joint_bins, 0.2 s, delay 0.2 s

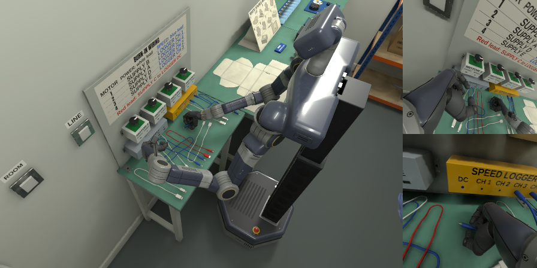R joints 9 25 -64 66 -17 -45 98, 545 40 -3, 21 43 -88, 93 -36 5, 6, tips 18 32 106, 18 62 108, 6 43 74, -10 40 66, -22 39 60. L joints 65 38 -22 86 72 -99 26, 472 361 292, 9 -87 -48, -93 -25 26, 10, tips 17 -29 106, 18 -65 108, 6 -43 75, -10 -40 66, -21 -39 60. Torso joints 666. Base. Camera 17 817 1216, 28 -51 -81, -86 -51 2

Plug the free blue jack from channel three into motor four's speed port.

128 128 128 128 128 128 128 0 128 133 128 129 124 128 128 128 128 128 128 128 128 128 128 128 128 128 128 128 128 128 27 128 128 128 128 128 128 128 128 128 128 128 128 128 128 128 128 128 128 128
